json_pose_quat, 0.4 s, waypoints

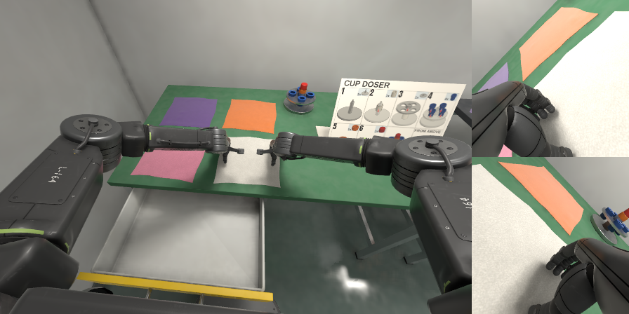R 617 -100 871, 0 0 -100, 100 1 0, 50, tips 13 8 104, 18 71 105, 3 71 105, -10 71 102, -23 73 92. L 614 89 872, 0 0 -100, -100 0 0, 50, tips 13 -8 105, 18 -70 106, 3 -71 105, -11 -71 102, -23 -73 92. Base. Head 5 50. Camera 132 7 1444, 64 6 -77, 9 -100 0
{"right": {"position": [0.617, -0.100, 0.871], "rotation": [0.001, -0.705, -0.709, 0.000], "gripper": 0.050, "thumb": [0.013, 0.008, 0.104], "index": [0.018, 0.071, 0.105], "middle": [0.003, 0.071, 0.105], "ring": [-0.010, 0.071, 0.102], "little": [-0.023, 0.073, 0.092]}, "left": {"position": [0.614, 0.089, 0.872], "rotation": [0.001, 0.707, -0.707, 0.002], "gripper": 0.050, "thumb": [0.013, -0.008, 0.105], "index": [0.018, -0.070, 0.106], "middle": [0.003, -0.071, 0.105], "ring": [-0.011, -0.071, 0.102], "little": [-0.023, -0.073, 0.092]}, "base": [0.000, 0.000, 0.000], "head": [0.088, 0.873]}

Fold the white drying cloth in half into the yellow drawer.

{"right": {"position": [0.617, -0.101, 0.862], "rotation": [0.000, -0.705, -0.709, 0.000], "index": [0.018, 0.070, 0.105], "ring": [-0.010, 0.072, 0.102]}, "left": {"position": [0.613, 0.087, 0.864]}}
